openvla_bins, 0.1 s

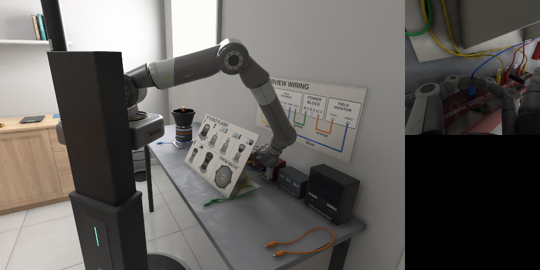R 274 176 1143, -23 64 73, -35 -76 55, 0, tips 0 -14 158, 30 126 156, 0 8 160, -30 125 157. Base. Camera 579, 1 -94 -33

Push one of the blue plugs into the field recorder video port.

128 128 128 128 128 128 0 128 128 128 128 128 128 128 128 128 128 128 128 128 128 128
